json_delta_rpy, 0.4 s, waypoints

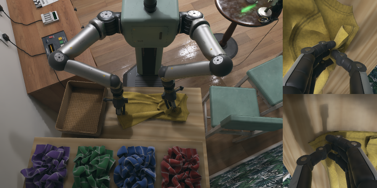R 489 -186 782, 41 0 -91, -91 0 -41, 0, tips 0 -5 144, 23 0 145, 0 8 148, -23 1 145. L 444 146 797, 36 17 -92, 83 38 40, 2, tips 0 13 145, 23 3 145, 0 -7 148, -23 3 145. Base. Camera 852 -10 2008, -38 -3 -93, -2 100 -3

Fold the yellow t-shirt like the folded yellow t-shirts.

{"right": {"position": {"x": -2.0, "y": -0.5, "z": -3.6}, "rotation": {"roll": -0.4, "pitch": -1.5, "yaw": 0.0}, "thumb": {"thumb_x": 0.0, "thumb_y": 6.0, "thumb_z": -3.0}, "index": {"index_x": 0.0, "index_y": -1.0, "index_z": -1.0}, "middle": {"middle_x": 0.0, "middle_y": -9.0, "middle_z": -4.0}, "ring": {"ring_x": 0.0, "ring_y": -1.0, "ring_z": -1.0}}, "left": {"position": {"x": -8.4, "y": 0.0, "z": -4.7}, "rotation": {"roll": 0.4, "pitch": -1.4, "yaw": 3.7}, "grip": 0.00, "thumb": {"thumb_x": 0.0, "thumb_y": -9.2, "thumb_z": -3.8}, "index": {"index_x": 0.0, "index_y": 0.3, "index_z": 0.0}, "middle": {"middle_x": 0.0, "middle_y": 10.7, "middle_z": -4.5}, "ring": {"ring_x": 0.0, "ring_y": 1.6, "ring_z": -0.3}}}
